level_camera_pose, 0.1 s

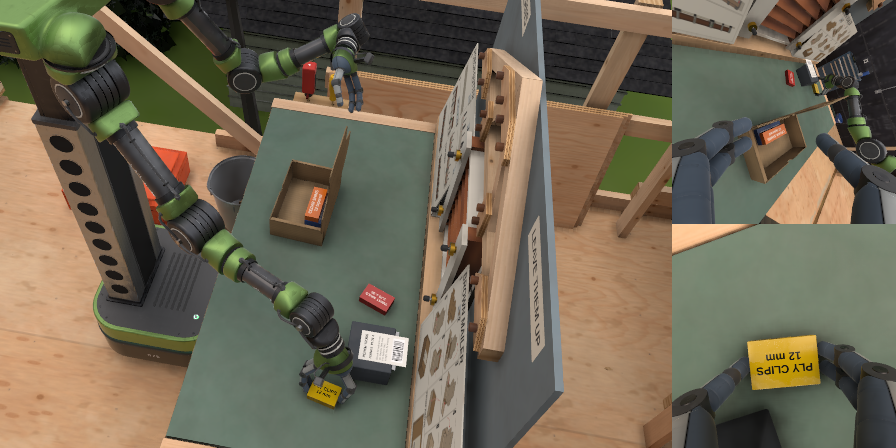R 66 1433 578, -11 96 -25, -92 -1 39, 71, tips 0 -44 146, 12 43 147, -12 46 147. L 108 1191 1304, 11 56 -83, -52 -68 -52, 69, tips 0 44 146, 12 -43 146, -12 -42 146. Base. Camera 1472, 5 80 60, 100 -6 0
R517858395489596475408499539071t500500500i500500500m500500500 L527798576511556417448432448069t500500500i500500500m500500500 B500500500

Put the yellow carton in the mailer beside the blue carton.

R517859395489596475408500539067m500493500 L527798576511556417448432448070i500499500
